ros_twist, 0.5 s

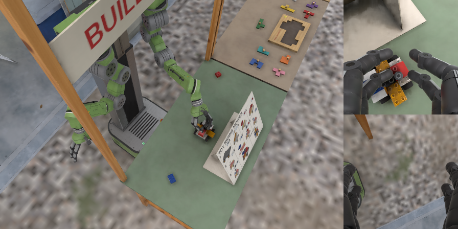R 158 -502 143, 20 -28 -94, -20 -95 24, 126, tips 18 -74 147, 18 74 147, -18 74 147, -18 -74 147. L 571 -18 124, 55 -28 -79, -46 -89 0, 23, tips 18 19 147, 18 -19 147, -18 -20 147, -18 19 146. Base. Camera 801 -612 1387, -29 39 -87, 80 60 0

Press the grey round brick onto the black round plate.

right_twist: {linear: {x: 0.000, y: 0.000, z: 0.000}, angular: {x: 0.00, y: 0.00, z: 0.00}}
right_gripper: {position: 0.126}
right_thumb: {thumb_x: 0.000, thumb_y: 0.000, thumb_z: 0.000}
right_index: {index_x: 0.000, index_y: 0.000, index_z: 0.000}
right_middle: {middle_x: 0.000, middle_y: 0.000, middle_z: 0.000}
right_ring: {ring_x: 0.000, ring_y: 0.000, ring_z: 0.000}
left_twist: {linear: {x: -0.001, y: 0.008, z: 0.011}, angular: {x: 0.00, y: 0.00, z: 0.00}}
left_gripper: {position: 0.012}
left_thumb: {thumb_x: 0.000, thumb_y: -0.010, thumb_z: 0.000}
left_index: {index_x: 0.000, index_y: 0.010, index_z: 0.000}
left_middle: {middle_x: 0.000, middle_y: 0.011, middle_z: -0.001}
left_ring: {ring_x: 0.000, ring_y: -0.011, ring_z: 0.000}
cmd_vel: {linear: {x: 0.000, y: 0.000}, angular: {z: 0.000}}
